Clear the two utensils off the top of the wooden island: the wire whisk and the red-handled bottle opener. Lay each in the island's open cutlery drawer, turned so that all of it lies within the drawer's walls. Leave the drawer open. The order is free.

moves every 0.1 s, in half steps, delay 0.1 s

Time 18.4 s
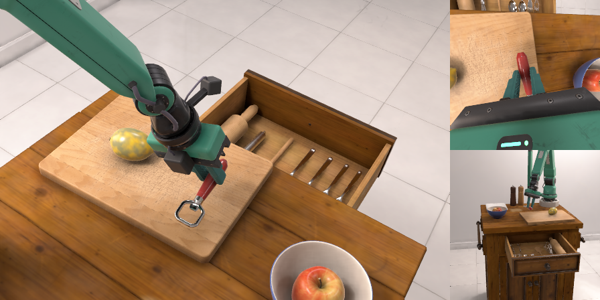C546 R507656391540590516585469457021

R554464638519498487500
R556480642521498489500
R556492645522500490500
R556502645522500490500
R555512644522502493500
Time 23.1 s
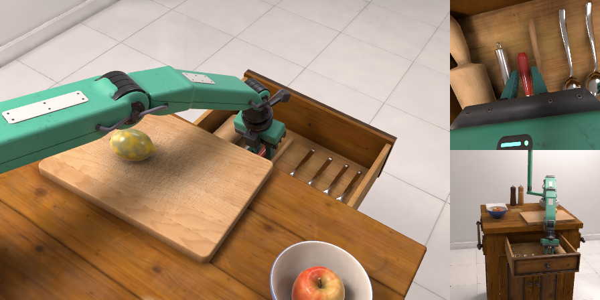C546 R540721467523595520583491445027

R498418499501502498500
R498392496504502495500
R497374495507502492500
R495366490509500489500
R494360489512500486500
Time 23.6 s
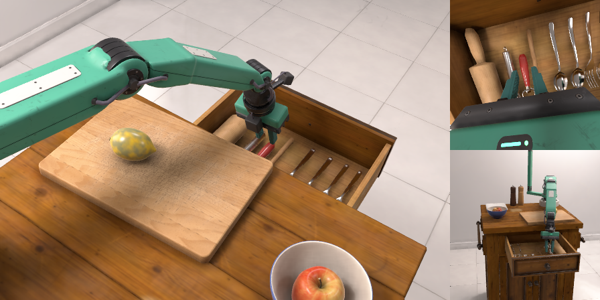C546 R540706467525594522582491444027

R492360485515500483500
R490358484517500480500
R490362481520502477500
R490366481521502476500
R490378481521502476500
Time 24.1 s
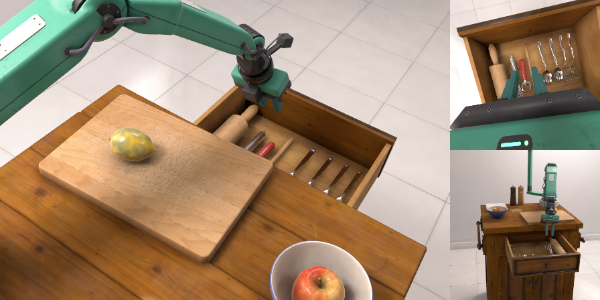C546 R538678464536588531581487443027

R489394482518500479500
R490418484514500481500
R494442489512500486500
R495464493
R497482497504500495500
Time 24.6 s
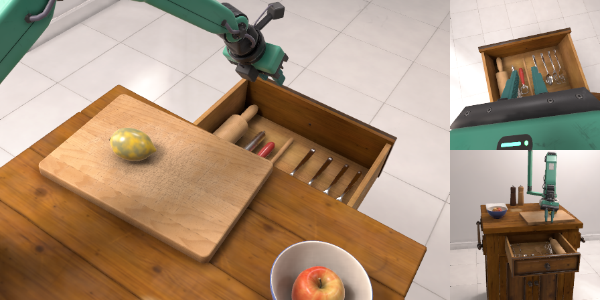C546 R536658461548578540578482440027

R498492499
hold
hold
hold
hold
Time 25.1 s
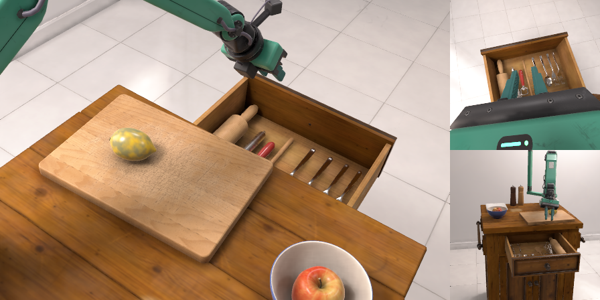C546 R536656460550576542578482440027

hold
hold
hold
hold
hold
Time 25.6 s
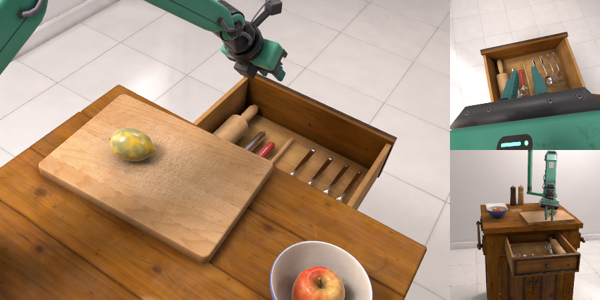C546 R536656460550576542578482440027

done
